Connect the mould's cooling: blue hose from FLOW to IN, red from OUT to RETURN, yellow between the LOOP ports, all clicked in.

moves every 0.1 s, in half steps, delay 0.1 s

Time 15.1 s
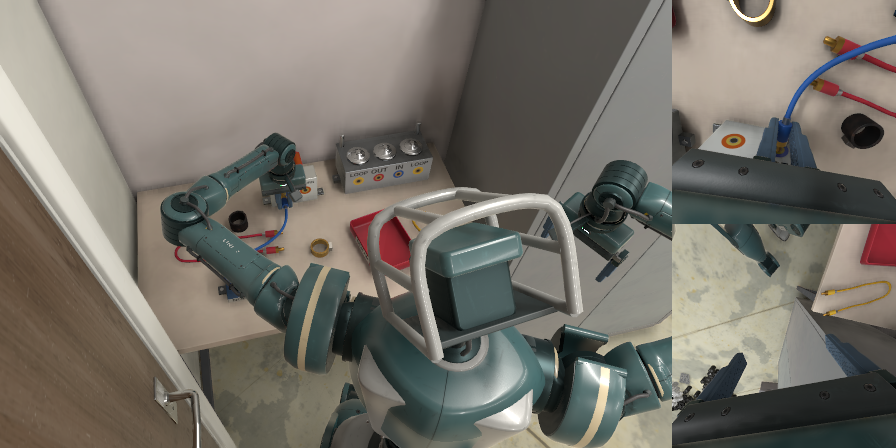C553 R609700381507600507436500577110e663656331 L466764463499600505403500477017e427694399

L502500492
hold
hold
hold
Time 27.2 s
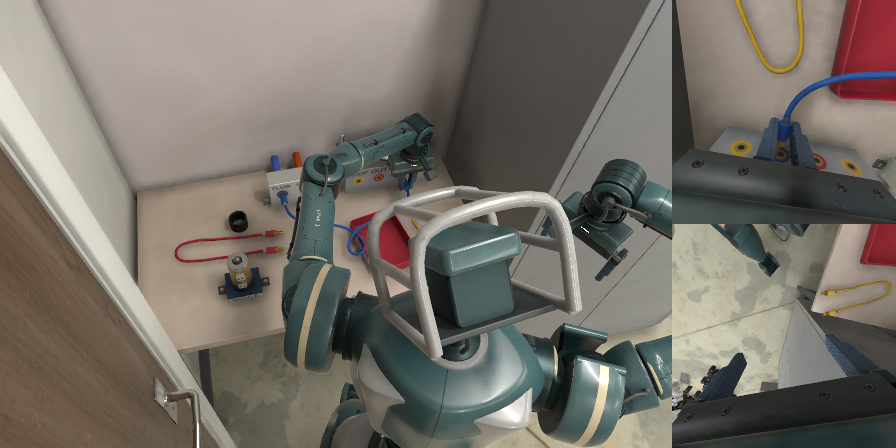C553 R608700382508600506436500577110e663656331 L548765479499600503402500478017e492699428

hold
hold
L500498500500498500500
hold
hold
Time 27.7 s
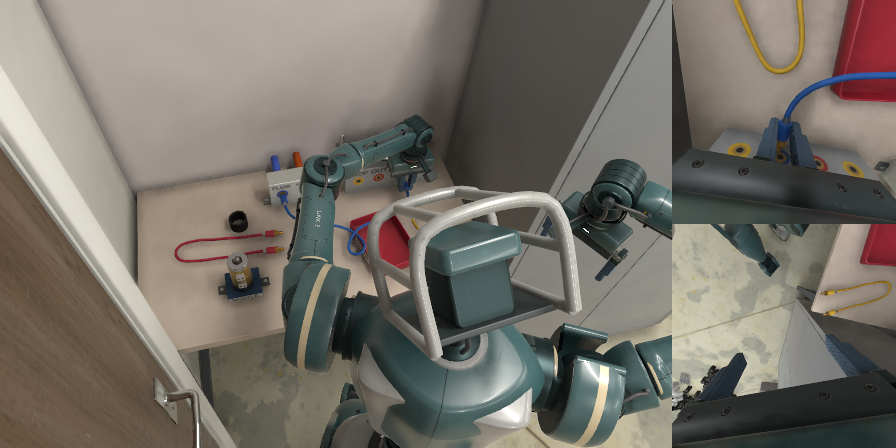C553 R608700382508600506436500577110e663656331 L547765479499600503403500477017e492699428

L496500505
L490498511501498498500
L491498514
L493500515
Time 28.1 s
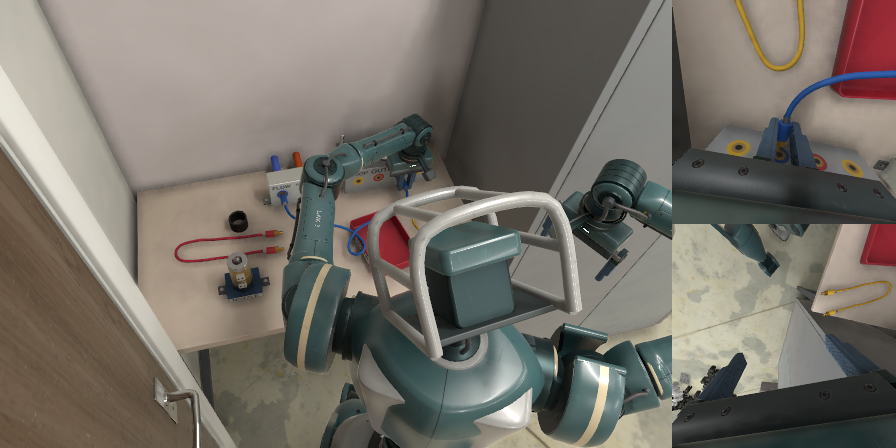C553 R609700382507600506436500577110e663656331 L547765480499600504403500477017e491699428

L497502516502500501500
L497500516
L498500512
hold
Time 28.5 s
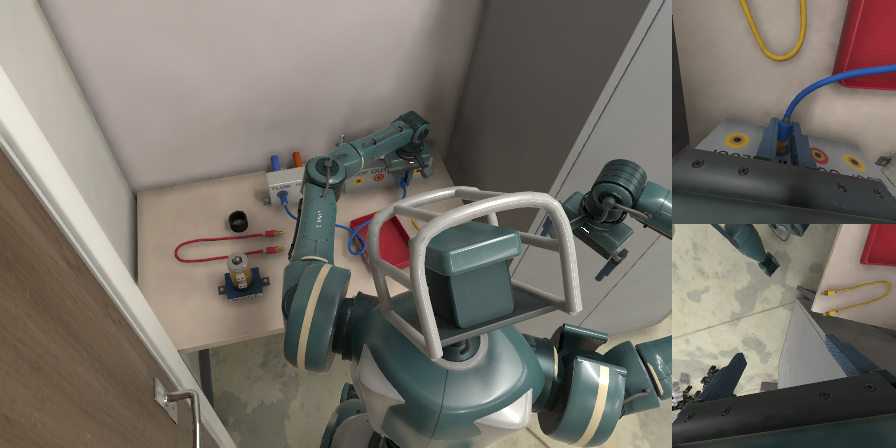C553 R608700381508600506436500577110e663656331 L546765482499600504403500477017e493700428

hold
hold
L496500518
L493502527504500501500
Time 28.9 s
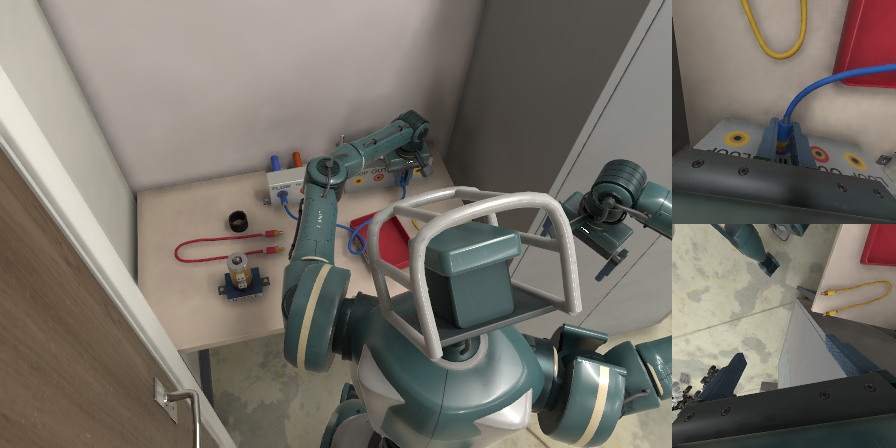C553 R608700382508600506436500577110e663656331 L545765483499600504403500477017e493700428

L492502531
L493502535506498500500
hold
L493502529
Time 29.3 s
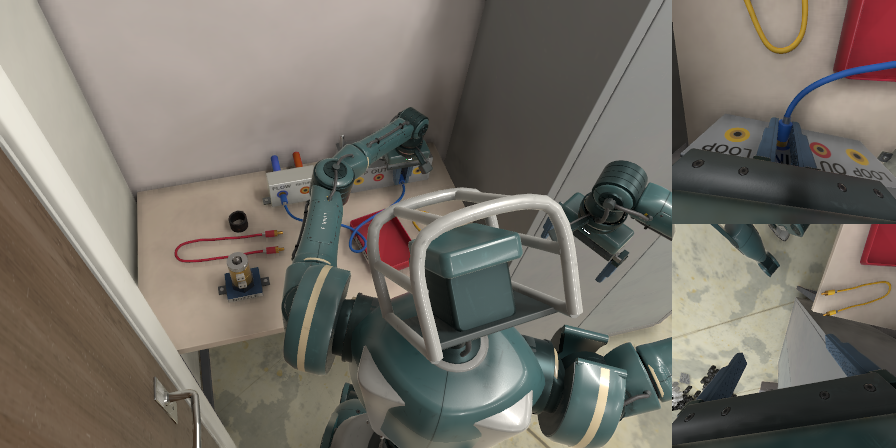C553 R608699381508599507436500577110e663656331 L545765485499600502403499477017e497701427

hold
hold
L496502518505498497500
L500500506
L502500501503498499500
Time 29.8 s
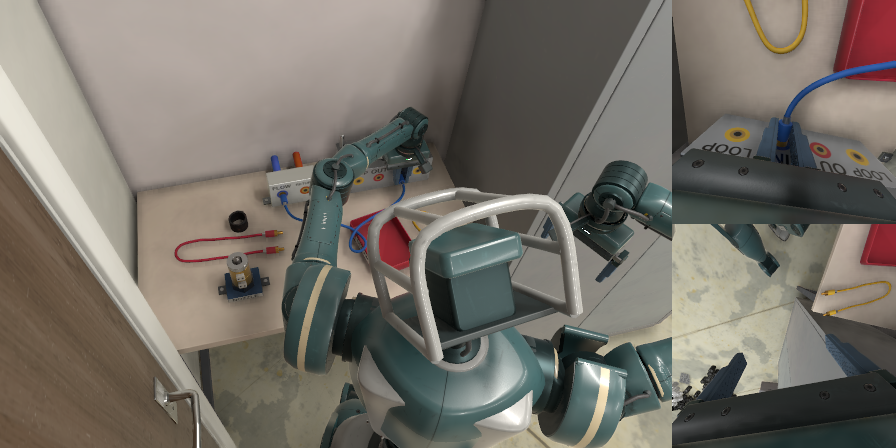C553 R609699381508599507436500577110e663656331 L545765485499600502403500477017e497701428

L501500496
L501500496
hold
hold
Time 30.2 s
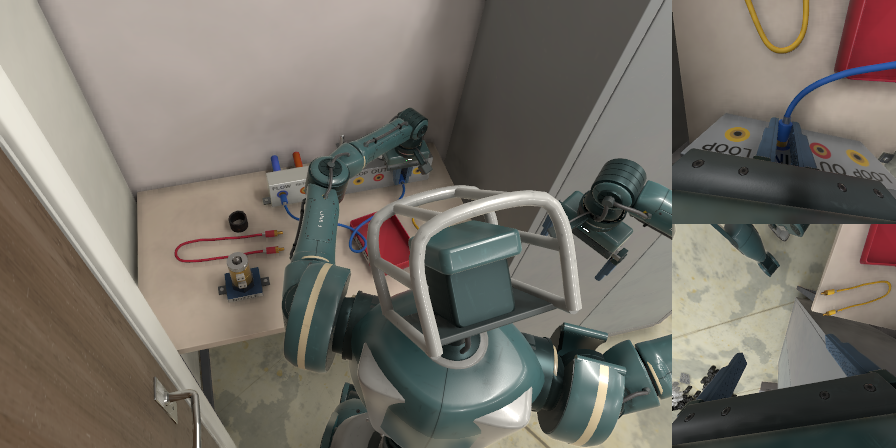C553 R609700382507600506436500577110e663656331 L545765485500600503403500476017e494700428

L501500498500500500517
L502500501
hold
hold
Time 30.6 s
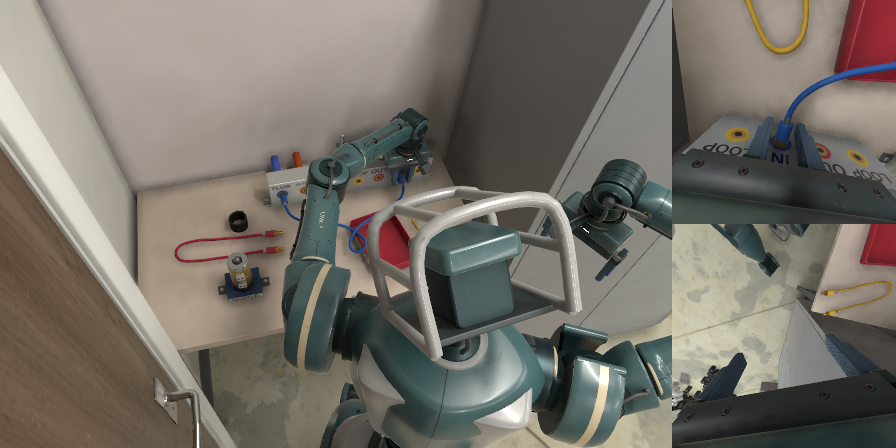C553 R608700382508600506436500577110e663656331 L545765485500600503403500477034e495701428

hold
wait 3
L499488497
L499470496
L504448489
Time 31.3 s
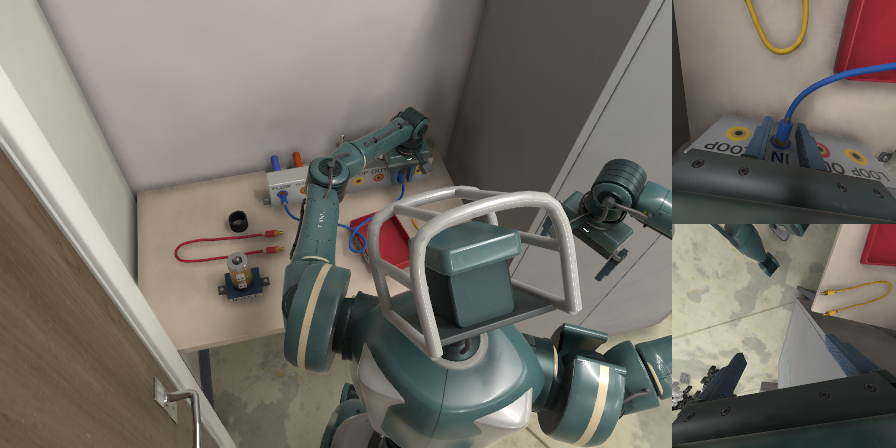C553 R608700382508600506436500577110e663656331 L545763484500600503403500476034e494700428

L501436477e475456500
L482438458500506500500
L455454443500516500500
L428472438498532499500
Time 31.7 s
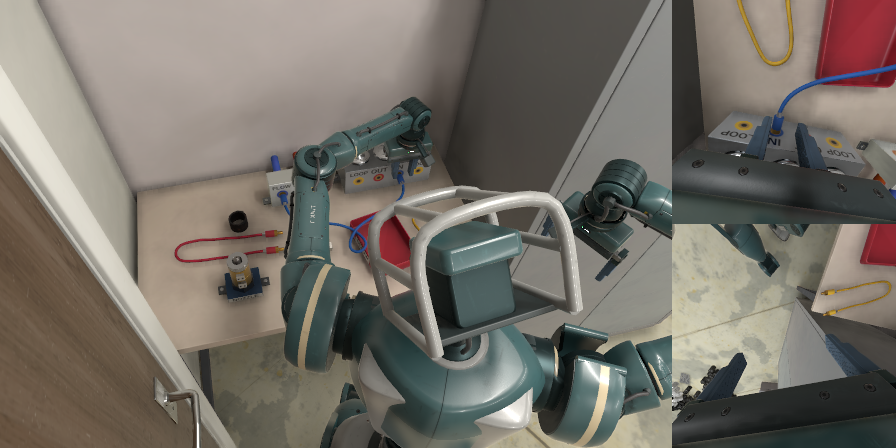C553 R609700382507600506436500577110e663656331 L543751478499600504402500480034e488692428

L410486441498548499500
L400496444498556499500
L398498445500556500500
L397500447500556500500e394498452
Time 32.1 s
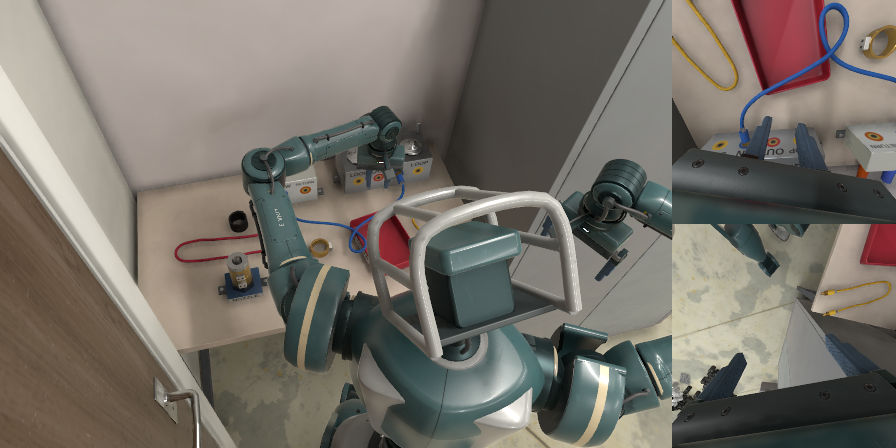C553 R608700382507600506436500577110e663656331 L524748466501600504401501513034e463690424

L399500450497556501500
L399502450497556501500
L397502449499556502500
L397500449500556500500
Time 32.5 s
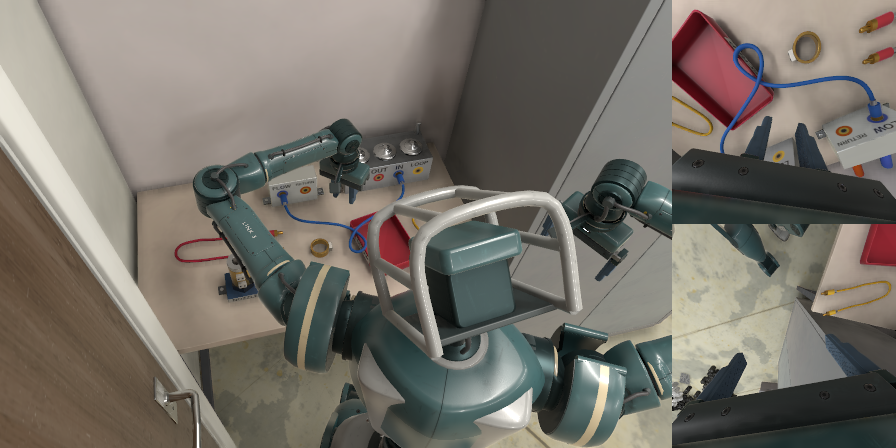C553 R609700382507600506436500577110e663656331 L503748455503600504414501551034e441691412

L397500449498556499500
L399502450497556501500
L399506448499556502500
L401514449499556502500
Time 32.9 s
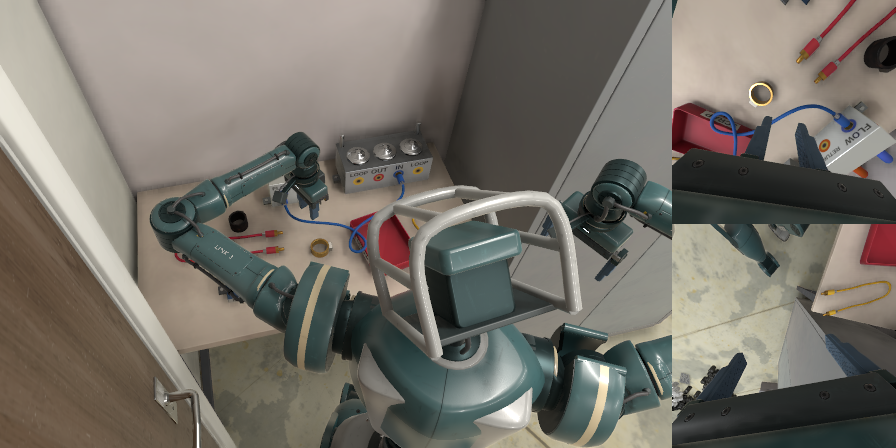C553 R608700382507600506436500577110e663656331 L481748444504600502442500581034e424694395

L404524452498554499500
L416538460498552499500
L433548467499546502500
L459540478499530502500
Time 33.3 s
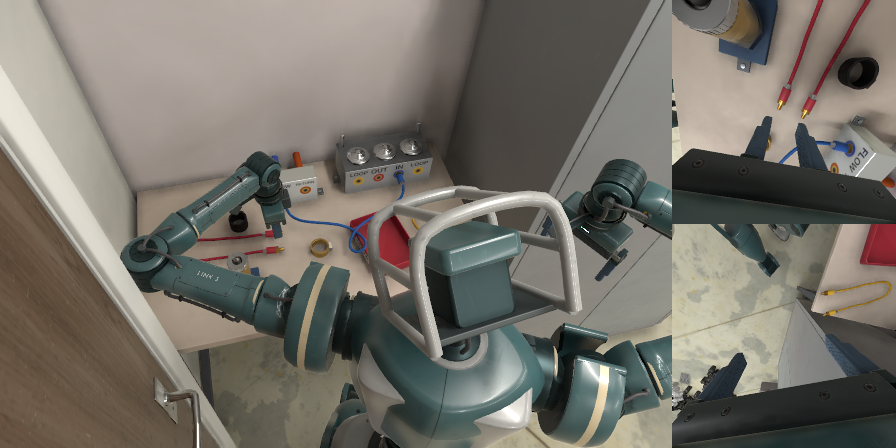C553 R608700382507600506436500577110e663656331 L462755435505600501477501597034e414697376

L482526490
L494512498500504500500
L498506499
hold
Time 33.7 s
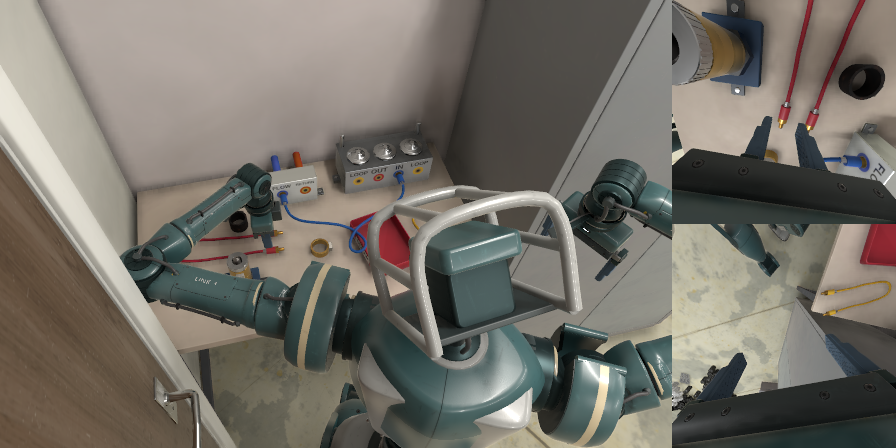C553 R609700382507600506436500577110e663656331 L458760433505600500487501599034e413698371

L500500500
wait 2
L501528503
L503556503
L502566501500502500500
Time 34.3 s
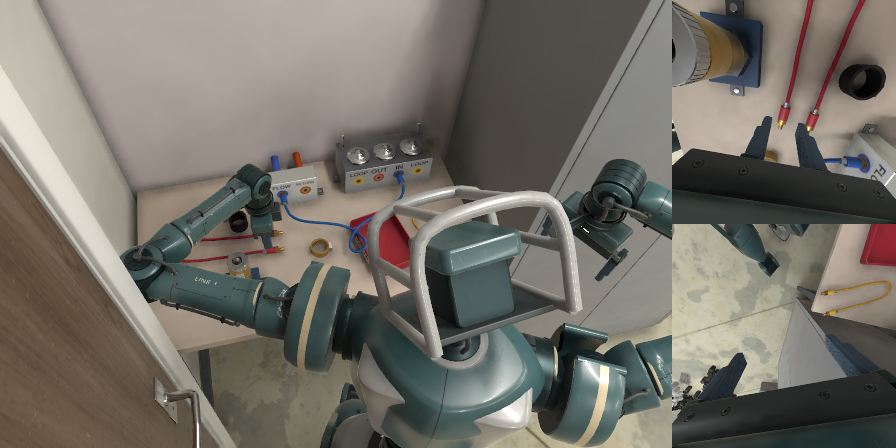C553 R609700382508600506436500577110e663656331 L458762433505600500486500599034e413698371

L502556501
L500538500
L500524500
L500512500
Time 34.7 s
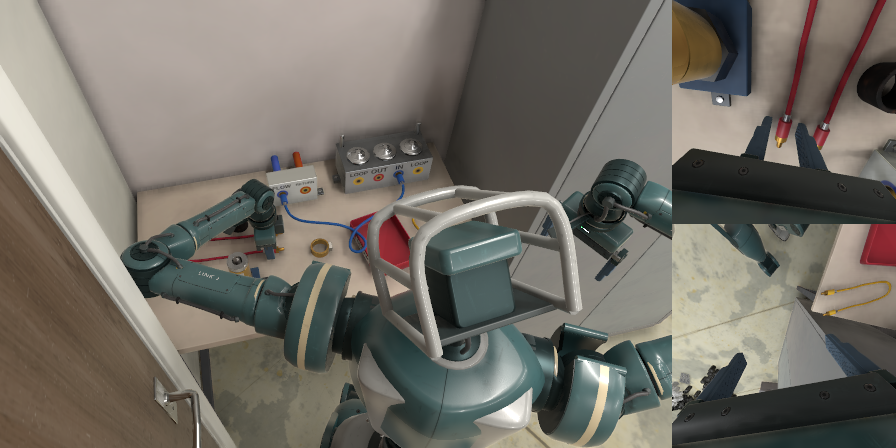C553 R608700382508600506436500577110e663656331 L458774433505600500487501599034e414698374

L500506500
hold
hold
L500504500500500500466
hold
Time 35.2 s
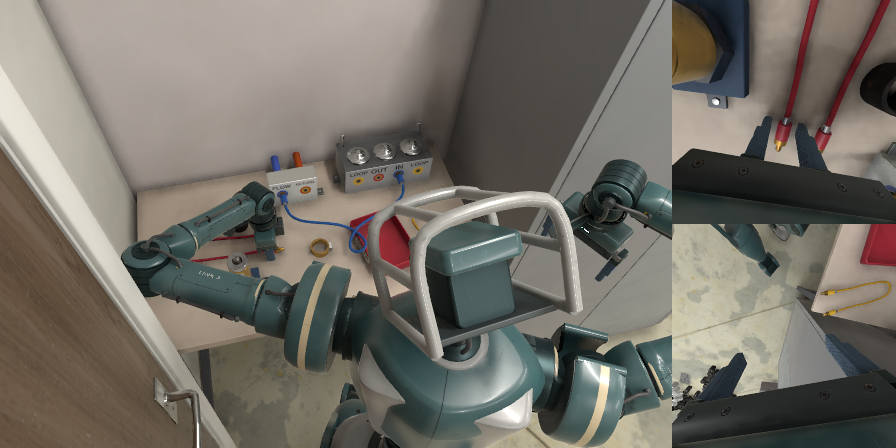C553 R609700382507600506436500577110e663656331 L458775433505600500487500599034e414699374

L500502500
hold
hold
hold
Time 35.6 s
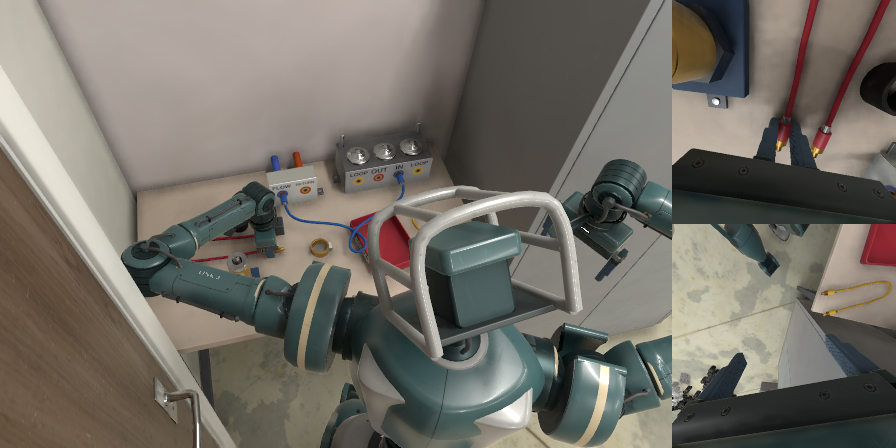C553 R609700382507600506436500577110e663656331 L458775433505600500487500599016e414699374

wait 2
L503476499
L505446497499500502500
L509412499500498506500
L511394499499498510500
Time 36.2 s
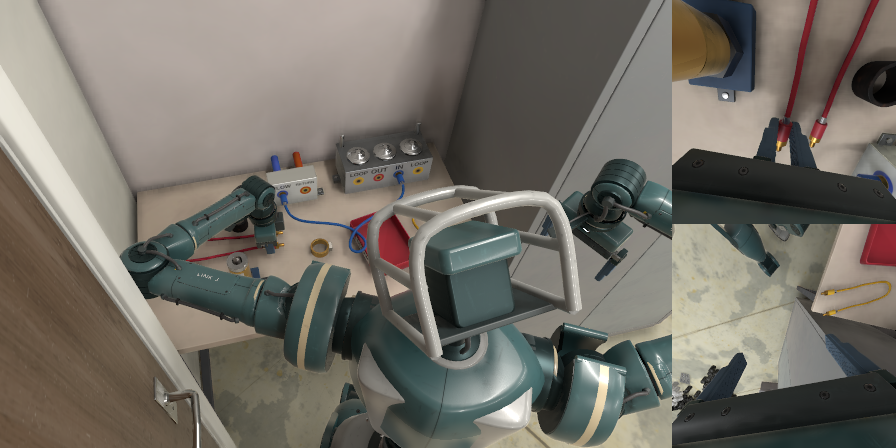C553 R608700382508600506436500577110e663656331 L459767433504600500487500599016e413698373

L515388505498498512500
L522392516498494512500
L534400532496484511500
Re500502500 L541412547496474511500e541468587
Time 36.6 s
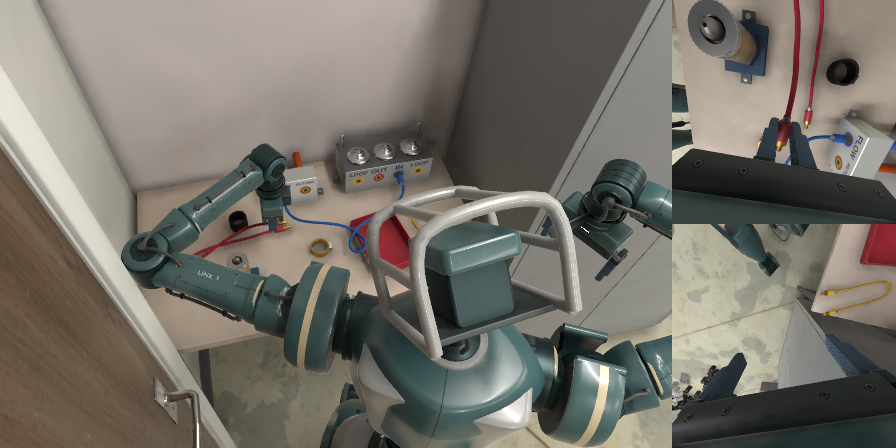C553 R608700382508600506436500577110e663656331 L463744435495600500483500599016e415697377

L551426561496460511500
L557436571498448512500
L563452578497442509500
L564458582498438506500
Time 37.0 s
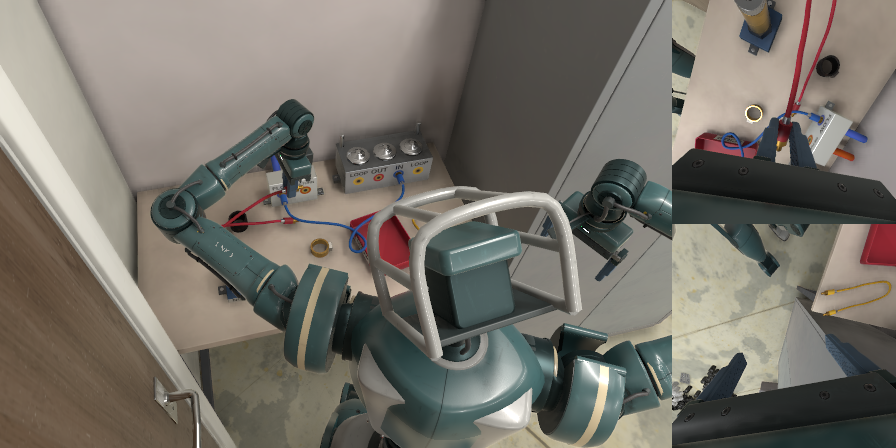C553 R608700382508600506436500577110e663656331 L474729448488599494454500589016e426689397

L565462583499438504500e589464576
L566462581499440502500e594454565
L567462583502440501500e600456556
L570464582504438501500
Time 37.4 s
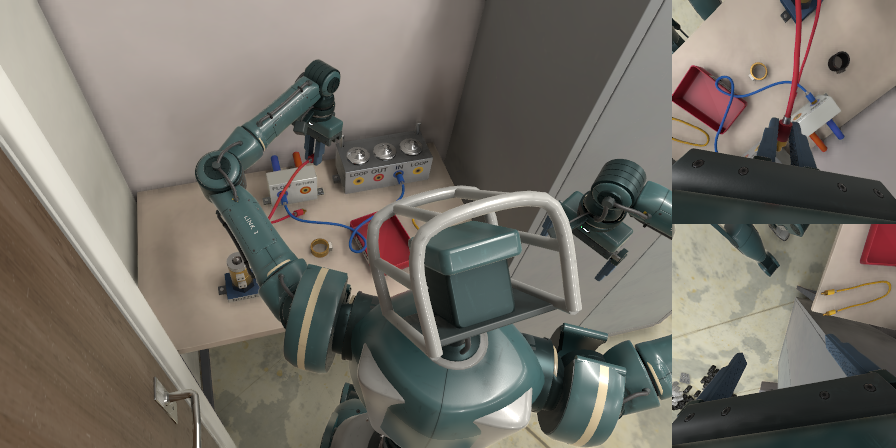C553 R608700382508599506436500577110e663656331 L488720465490599486420500560016e445681413

L578478576504440499500
L588500567507440498500
L591530543511440499500
L588558514513442500500
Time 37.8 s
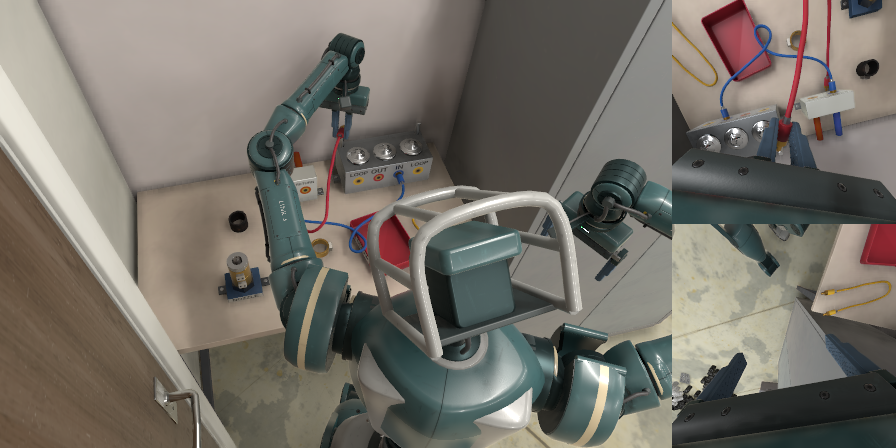C553 R609700382508600506436500577110e663656331 L506717480497599486402500519016e468677423

L578576492513446498500e500524506
L568586478513452498500e485524501
L559594473513466500500e488536504
L554598478513480500500
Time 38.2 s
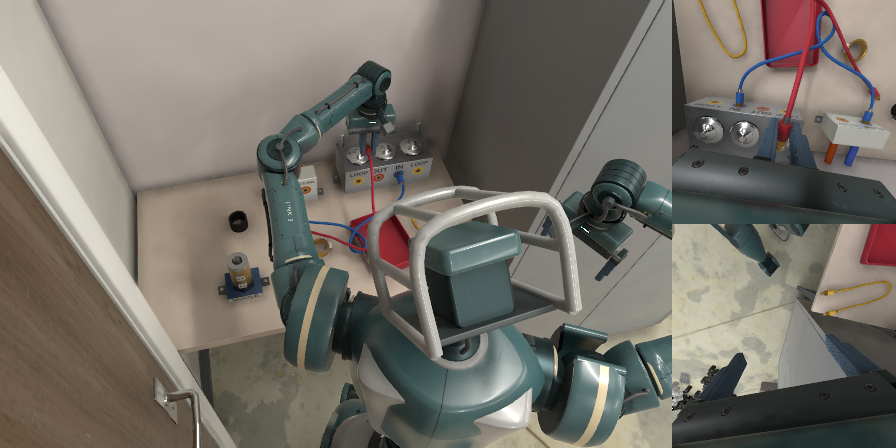C553 R608700382508600506436500577110e663656331 L522734478500600495402499482016e471682425

L547600484510492501500
L539600490510498501500
L528592497508500501500
L518576502506502500500
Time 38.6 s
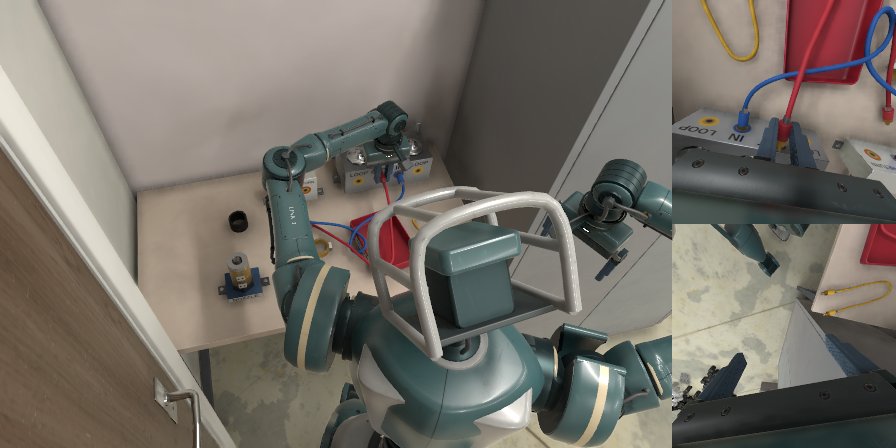C553 R609700382507600506436500577110e663656331 L531755475499600503403500476016e472691426

L509552503e510516501
L504530501502500501500e508508502
L502512501
hold
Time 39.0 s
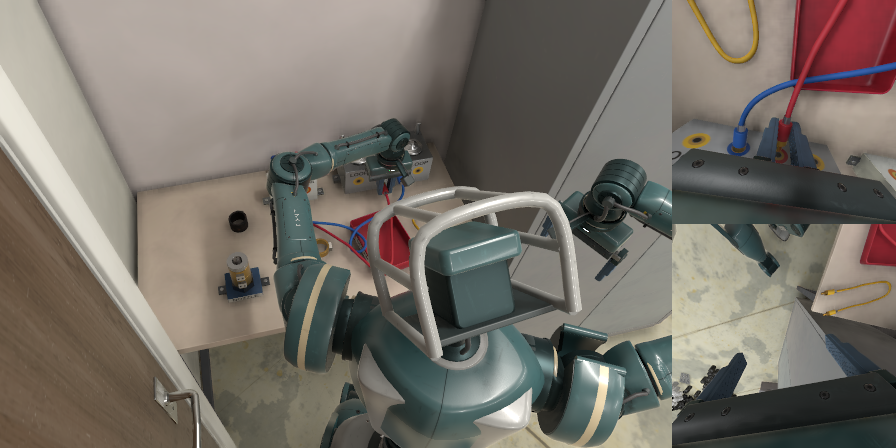C553 R608699382508600506436500577110e663656331 L533765475499600505403500477016e475696427

hold
hold
L495500509
L492502516
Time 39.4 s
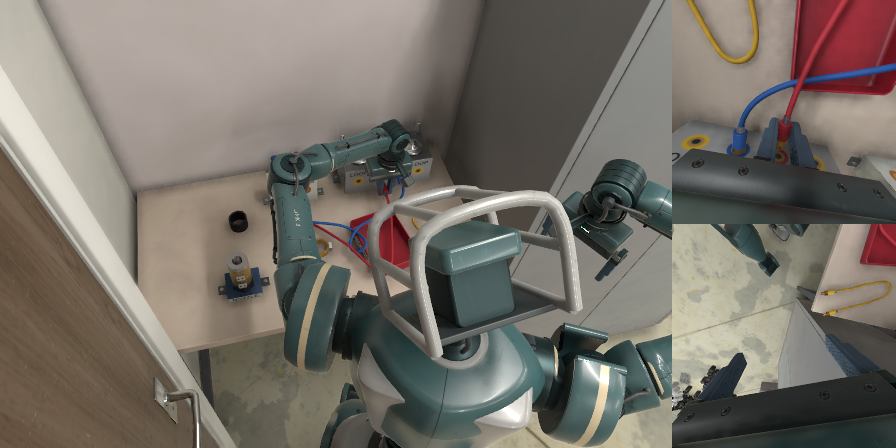C553 R608700382508600506436500577110e663656331 L533765475499600505403500477016e475697427

L492502516
L495502515
L497502516
L497502516502500501500
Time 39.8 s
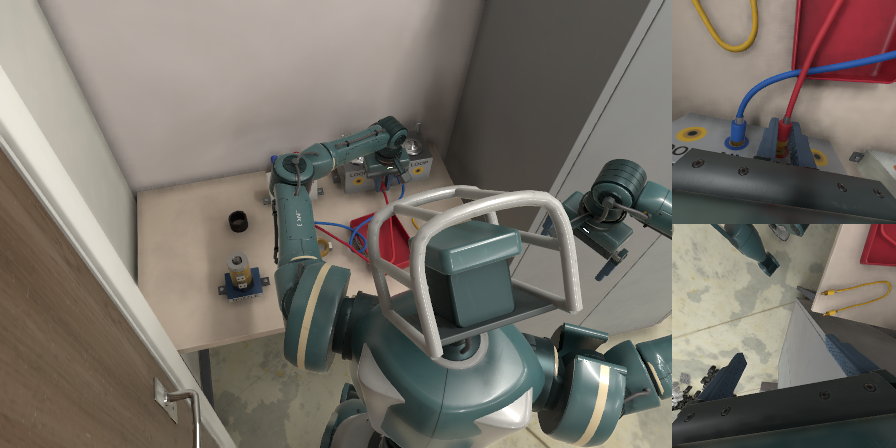C553 R608700382508600506436500577110e663656331 L532765478499600504403500477016e476697427

L497502516
hold
hold
L497502516504502499500
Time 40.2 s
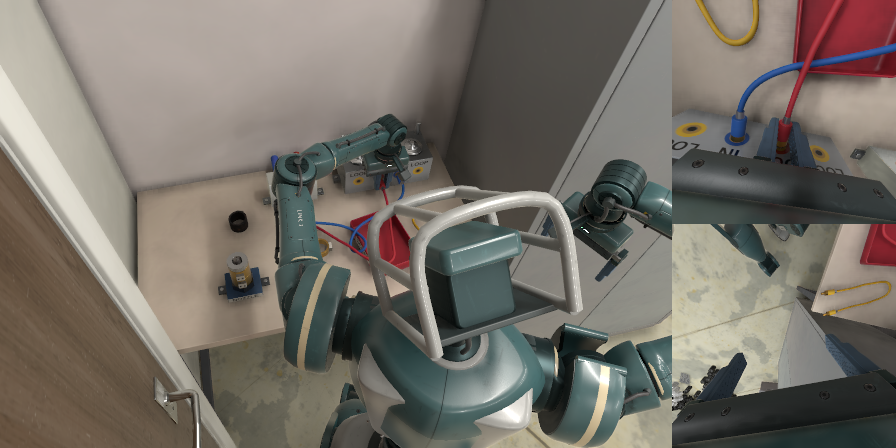C553 R608700381508600507436500577110e663656331 L531765480499600505403500477016e477698427

L493502527506502500500
L492502531506500502500
L494502532
L494502532
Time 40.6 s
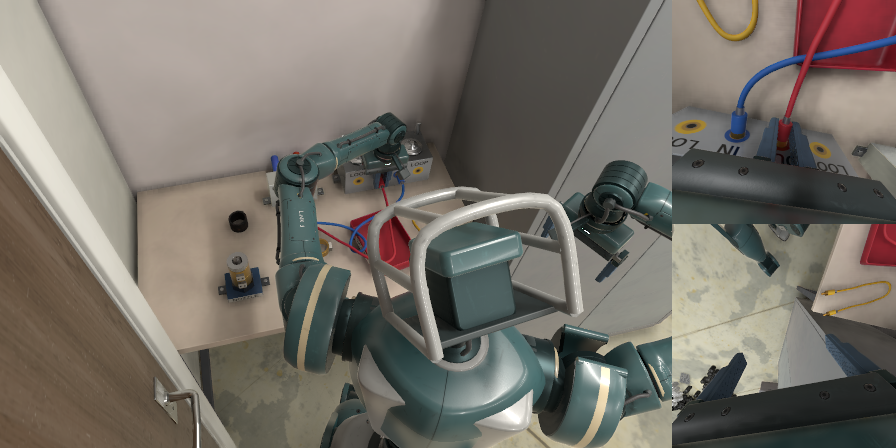C553 R608699381508599507436500577110e663656331 L531765481498600505403499477016e479698427

L494504532509500499500
hold
hold
L496502520507500498500
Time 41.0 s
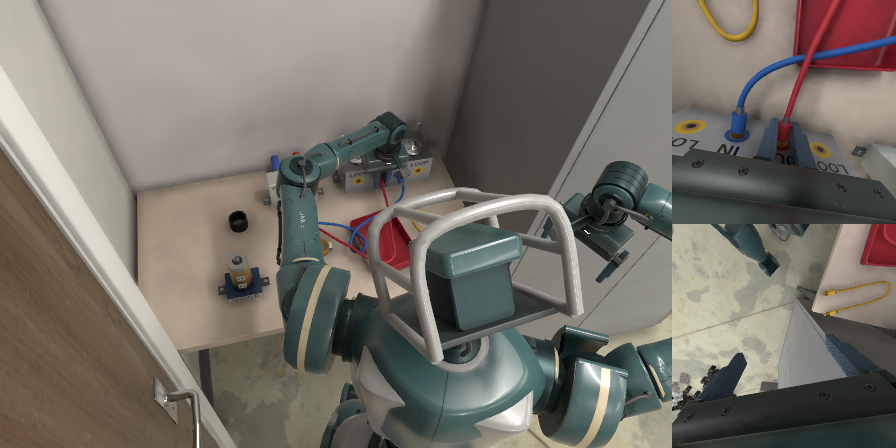C553 R608699381508599507436500577110e663656331 L531765481498600504403499477016e479699428

L497502508
L499502502504500499500
L501502498
L501502496
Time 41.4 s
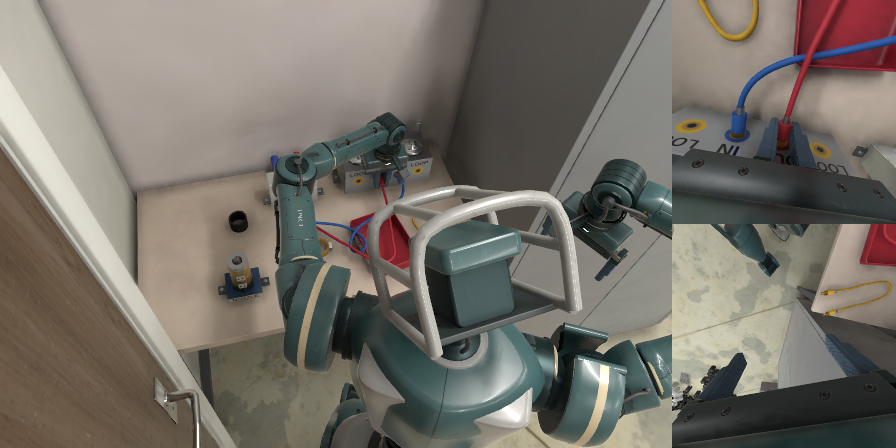C553 R608700382508600506436500577110e663656331 L531765481499600505403500477016e477698428

hold
hold
L500500500500500500518
L502500501
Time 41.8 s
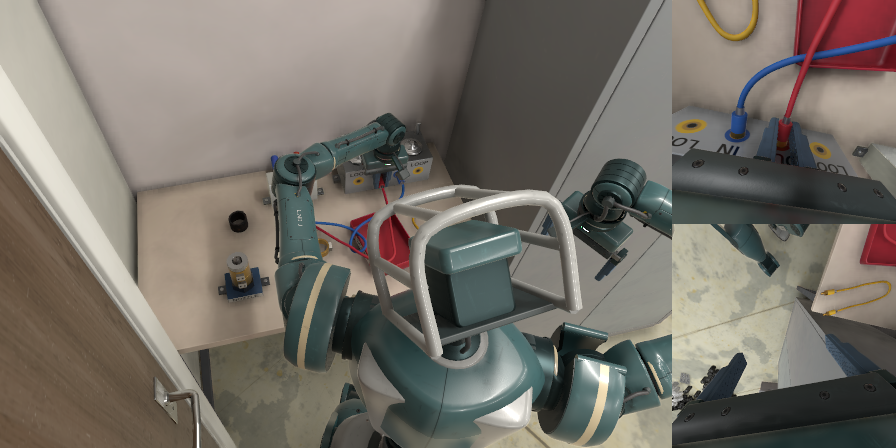C553 R608700382507600506436500577110e663656331 L531765481499600506403500477016e477698427

hold
hold
hold
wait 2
L500486500
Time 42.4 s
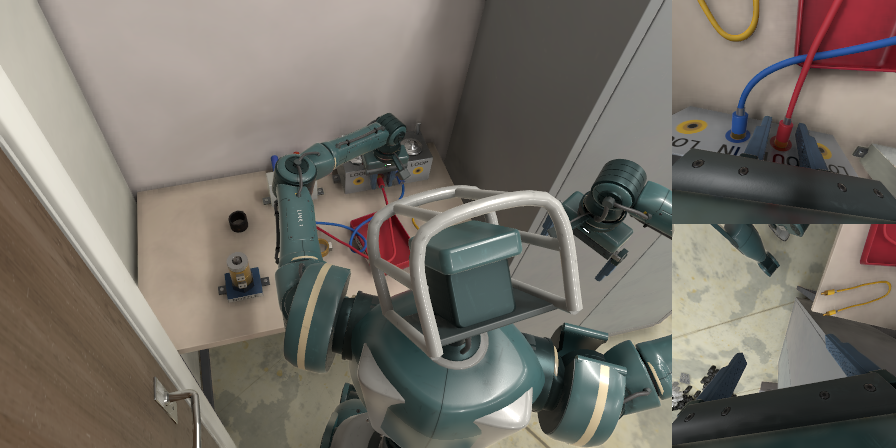C553 R608700382508600506436500577110e663656331 L531765481499600506403500477034e477698427

L499470496
L502448488e492468499
L499438477500498500492e482458496
L477454461500494500500e451468488
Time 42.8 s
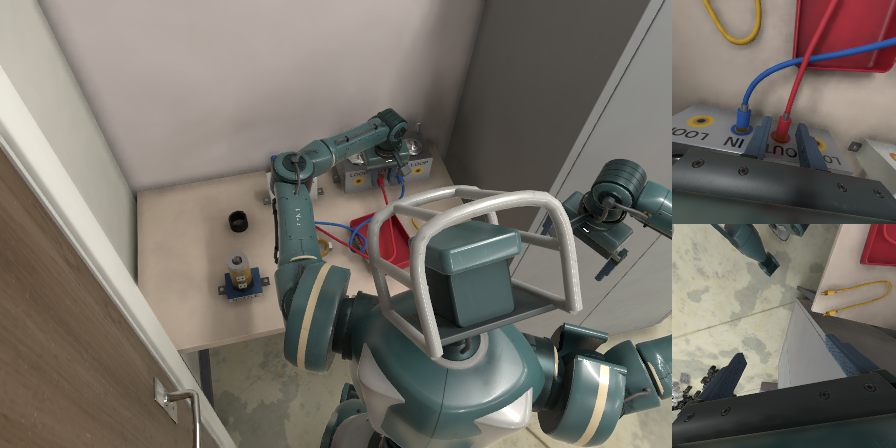C553 R608700382508600506436500577110e663656331 L531759480499600506403500477034e476695427

L449480445500488500500
L416498449498476499500
L397500460498464499500
L389502466498458499500
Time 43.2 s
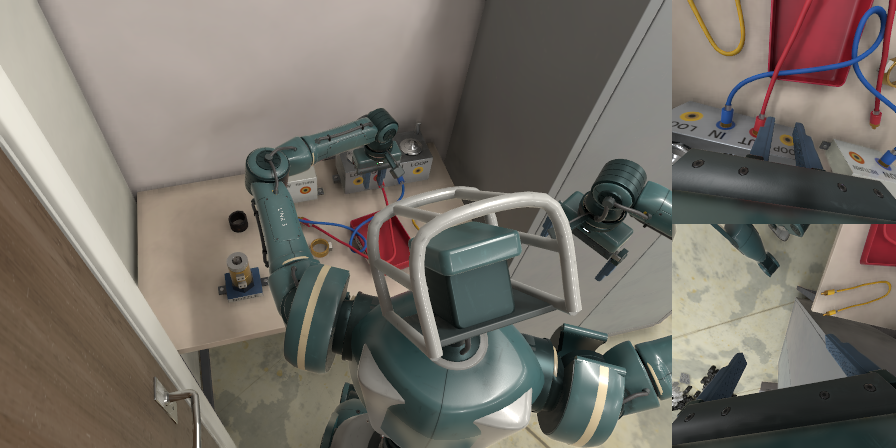C553 R608700382507600506436500577110e663656331 L522753471499600506405500468026e462690423

L389502466498458499500
L390502468498458499500e415496445
L392504469499460502500
L402514470499462502500
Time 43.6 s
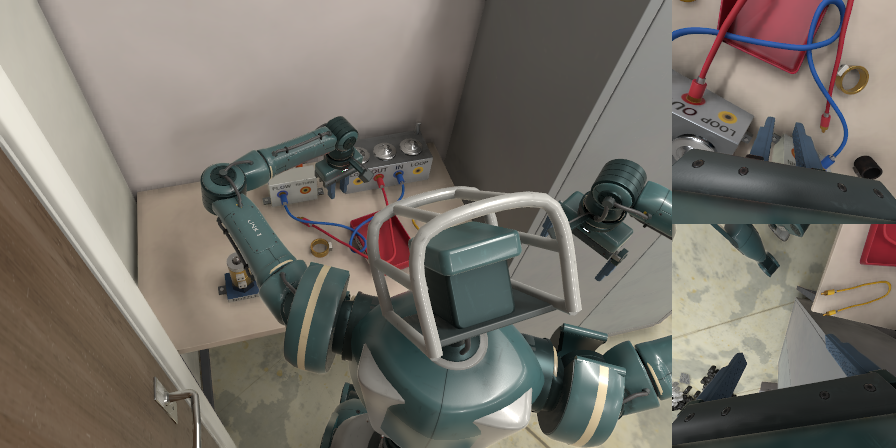C553 R608700382507600506436500577110e663656331 L498753464498600504419501441026e442691413

L418526475500466500500
L448528485498478499500
L477522494
L492512497499498502500
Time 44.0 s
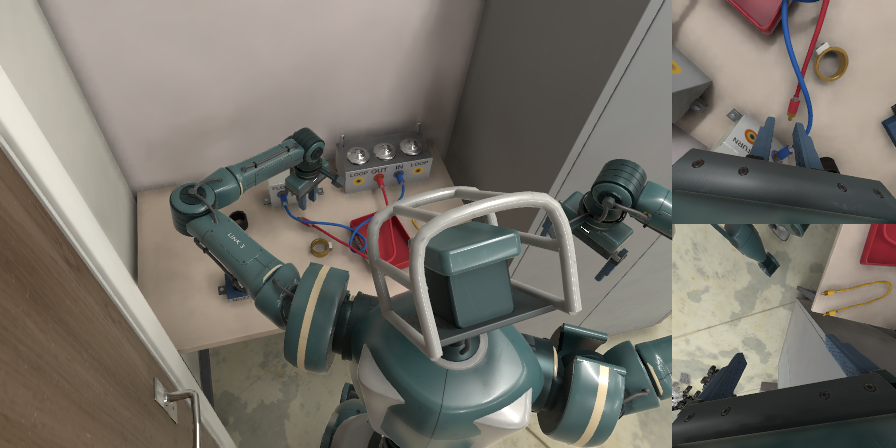C553 R608700382508600506436500577110e663656331 L481758459497600503435501424026e431693403

L498506499
L500502500500500500500
hold
hold
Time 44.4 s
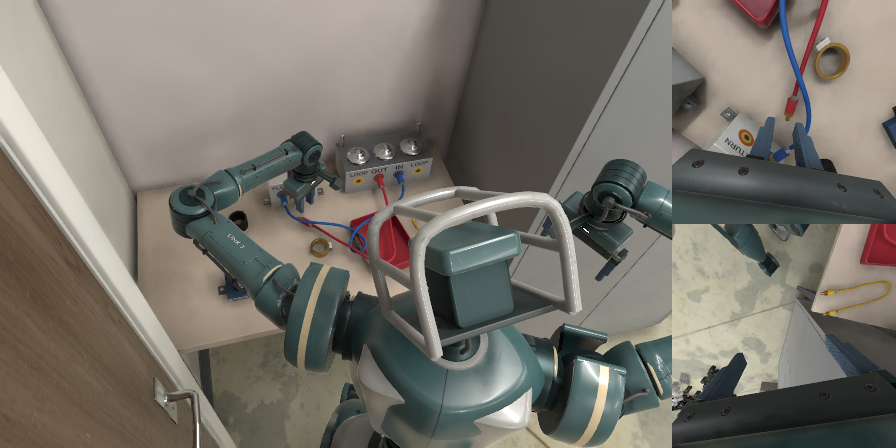C553 R608700382507600506436500577110e663656331 L480759458496600503436500423026e431694403

L501520498500498500500
L502542494
L502550488500498500500
L503544484
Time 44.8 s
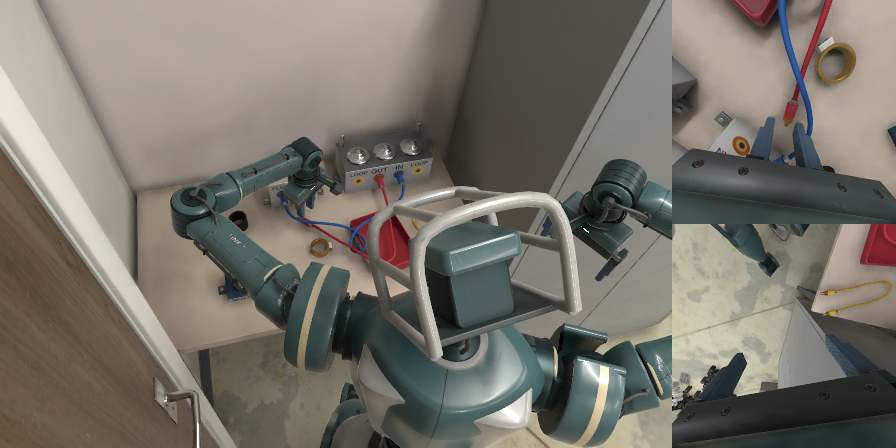C553 R608700382508600506436500577110e663656331 L480765458496600503437500422026e431695403

L505538485
L506534487
L504528489
L502522492
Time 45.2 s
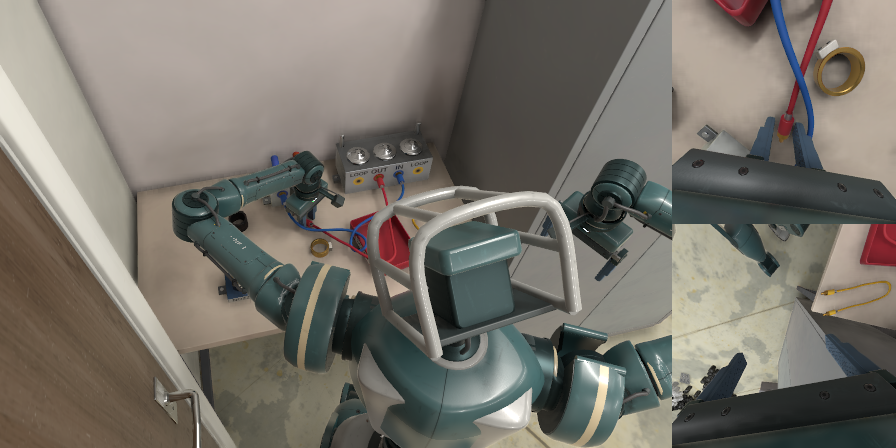C553 R608700382508600506436500577110e663656331 L481773455496600503437500422026e431697403

L501514496
hold
L501504498
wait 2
L501502498500500500474
hold
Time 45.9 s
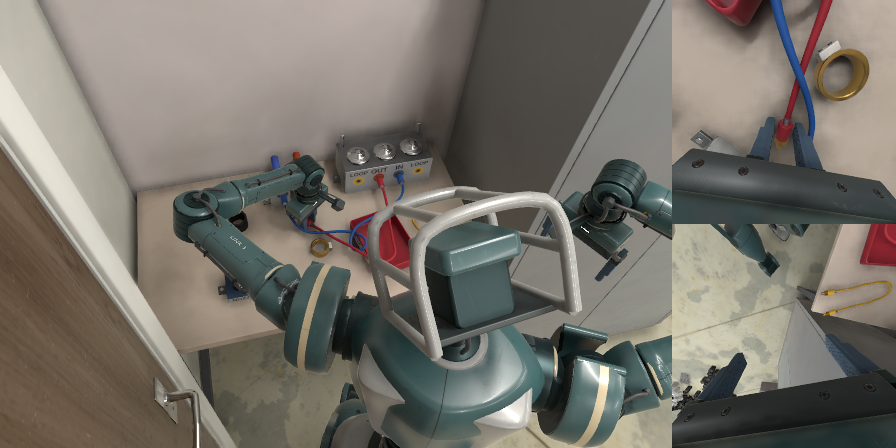C553 R608700382508600506436500577110e663656331 L481775455496600503437500422026e431698403

hold
hold
hold
hold
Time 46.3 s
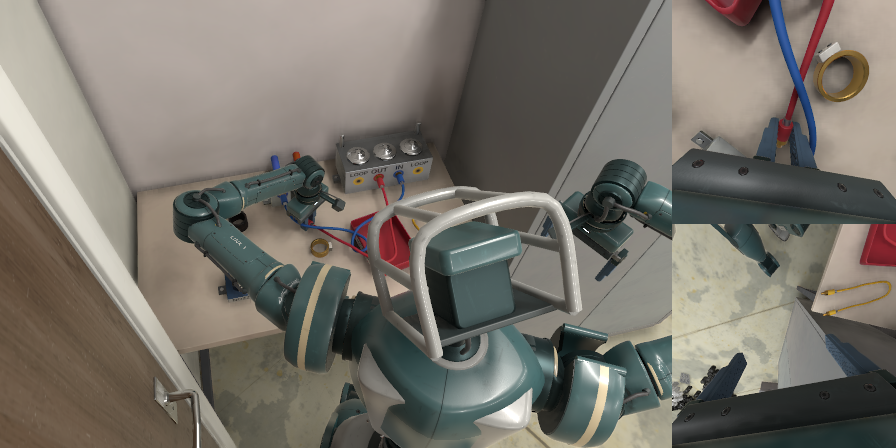C553 R609700382507600506436500577110e663656331 L481775455496600503437500422017e431698403

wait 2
L499494502501510503500
L500486506504524506500
Re499500502 L502474513508538507500e502484501
L505468516510548508500
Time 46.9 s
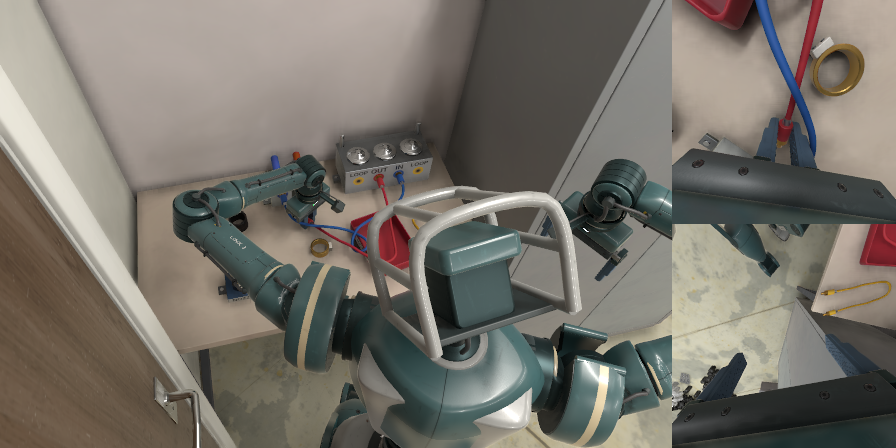C553 R608700382508600506436500577110e663656331 L481773455494600506429500430017e431698403

L508468521512552508500
L507472523514552509500
L505480525515548507500
L505488525511542504500
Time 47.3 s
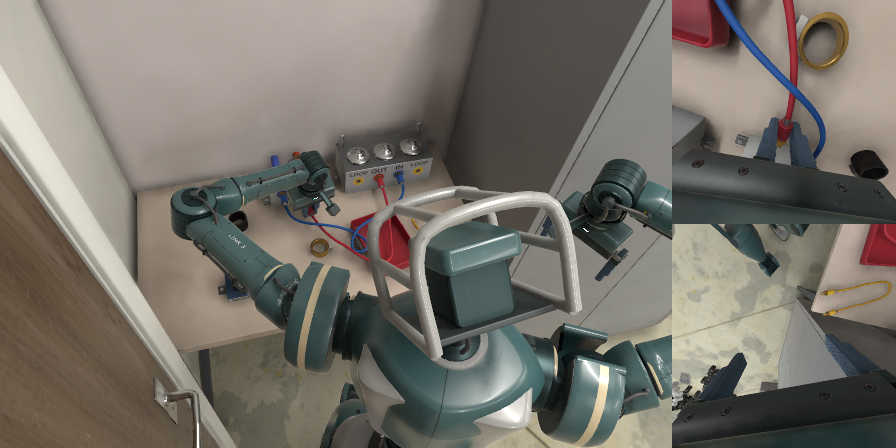C553 R608700382508600506436500577110e663656331 L483767460493598518408500461017e430695403

L503494524508526502500
L499498521504512501500
L499500515
hold
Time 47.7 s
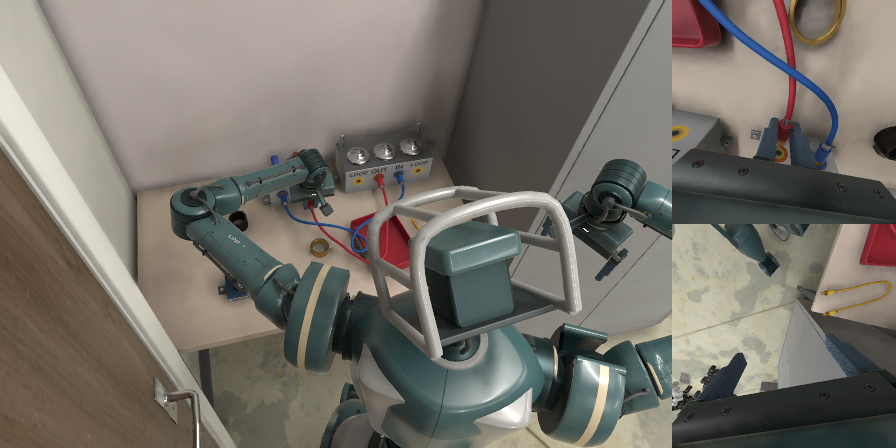C553 R608700382508600506436500577110e663656331 L483766464495597524403500477017e430695403

L499502502
hold
L500500500
hold
L500500500
L495500509
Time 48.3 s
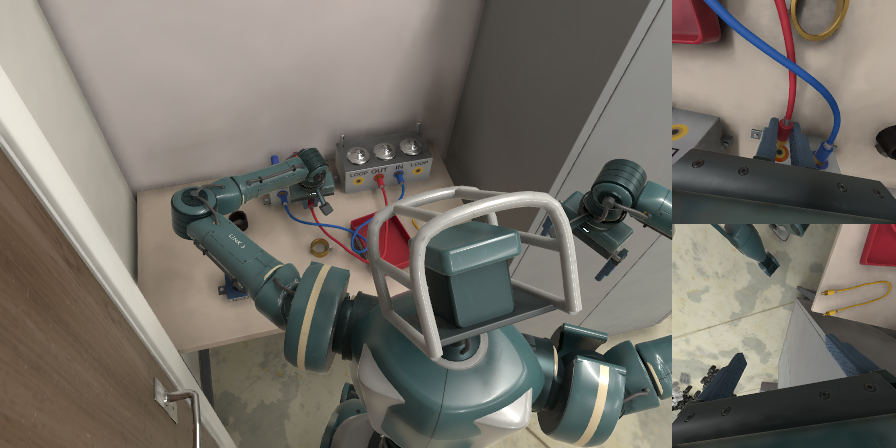C553 R608700382508600506436500577110e663656331 L483766465495597524403500477017e431695403

L491502516499502502500
L492502516
L495500515
L495500515
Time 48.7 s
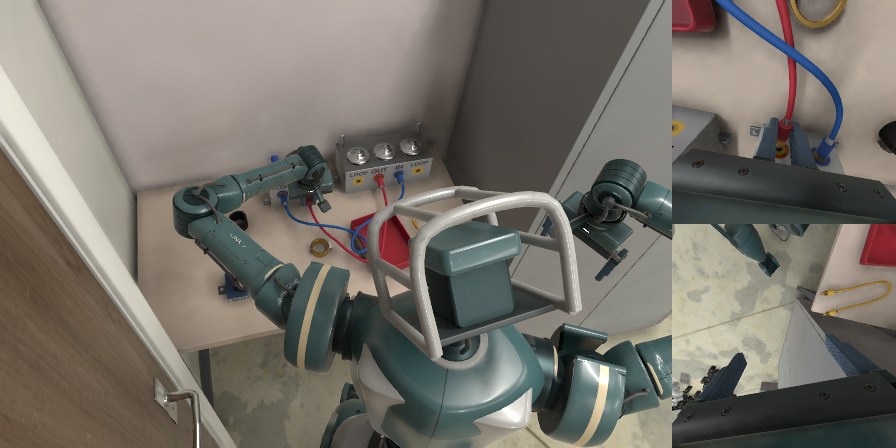C553 R608700382508600506436500577110e663656331 L482766467494597524403500478017e431695404

L495500515502500501500
L496502513
hold
hold
